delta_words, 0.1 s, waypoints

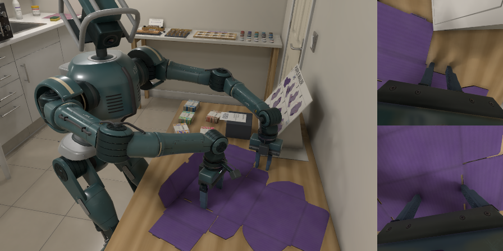R 88 691 741, 1 100 -1, -53 0 -85, 100. L 291 693 905, 1 100 -1, 90 -1 -43, 29. Base. Camera 706, 1 50 87, 100 -1 0

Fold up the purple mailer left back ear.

R left 2 down 17 ccw 1 L left 2 down 2 near 9 tipaway 0 B500500500
